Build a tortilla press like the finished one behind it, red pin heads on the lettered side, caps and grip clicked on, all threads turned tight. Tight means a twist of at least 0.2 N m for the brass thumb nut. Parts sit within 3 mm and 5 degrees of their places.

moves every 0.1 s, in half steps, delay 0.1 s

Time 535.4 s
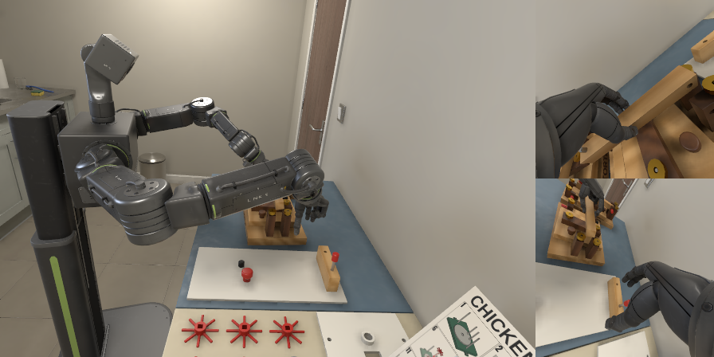C524 R532601408500600500552500585066t513500604i520578605m505578605r492533556l483532550e453572363 L517619491518598502403518486022t513479604i520444605m505444605r491465547l482465543e441568548

L497516500501500506500
L494514501
L493508499499500507500
L492504501498500512500
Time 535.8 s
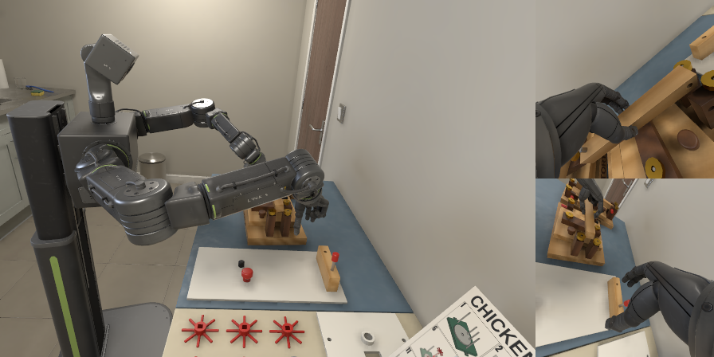C524 R532601408500600500552500585066t513500604i520578605m505578605r492533556l483532550e453572363 L517621491515599502402515486022t513479604i520444605m505444605r491465547l482465543e441569548

L496504502497500516500
L500506503498500519500
L504510501496500517500
L504514501496500517500
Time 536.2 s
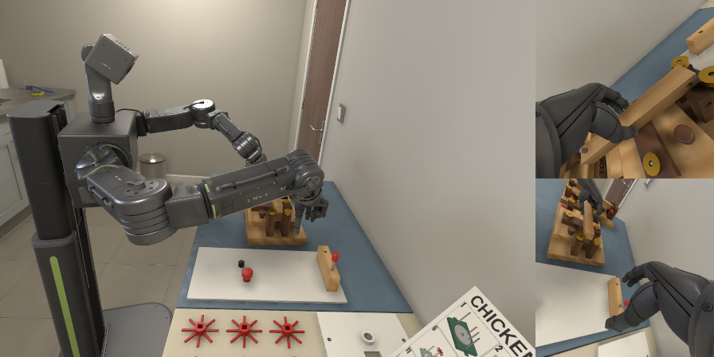C524 R532601408500600500552500585066t513500604i520578605m505578605r492533556l483532550e453572363 L517622491507600501401508486022t513479604i520444605m505444605r491465547l482465543e442570547

L503520503
L500524503499500507500
L499524502
L499522502
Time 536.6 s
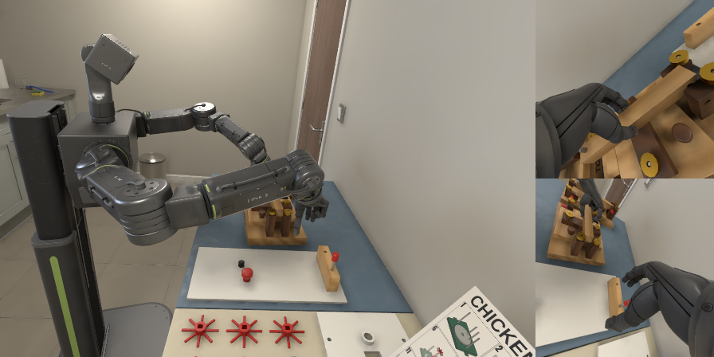C524 R532601408500600500552500585066t513500604i520578605m505578605r492533556l483532550e453572363 L517626491499600500401499486022t513479604i520444605m505444605r491465547l482465543e443573545

L497514500
Lm500511496r500499500
hold
hold
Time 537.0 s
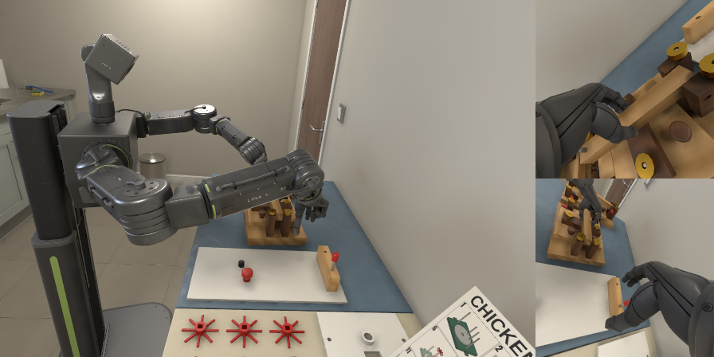C524 R532601408500600500552500585066t513500604i520578605m505578605r492533556l483532550e453572363 L517629491499600500401499486022t513479604i520444605m505444605r492465547l482465543e443574544

hold
hold
L497500500
L497500500500498500500
L497502500
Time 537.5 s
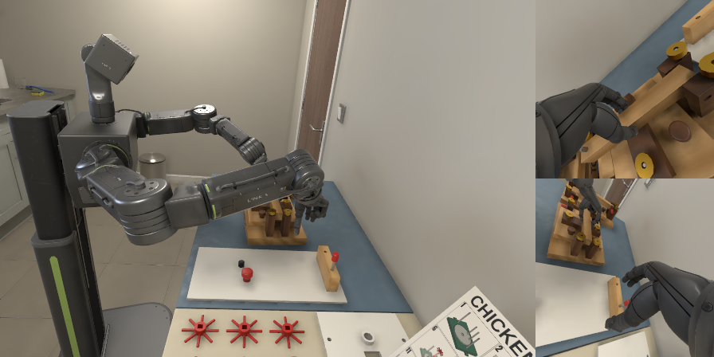C524 R532601408500600500552500585066t513500604i520578605m505578605r492533556l483532550e453572363 L517629491499600500401499486022t513479604i520444605m506444605r492464547l482465543e443574544

L497502500
L497502500
L497502500
hold
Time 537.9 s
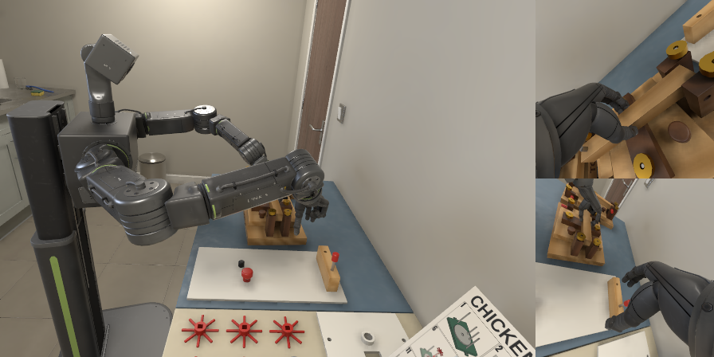C524 R532601408500600500552500585066t513500604i520578605m505578605r492533556l483532550e453572363 L518630491499600500401499485022t513479604i520444605m506444605r492464547l482465543e443575544

L496500502
hold
hold
hold
Lt501487497i499507498m499506498
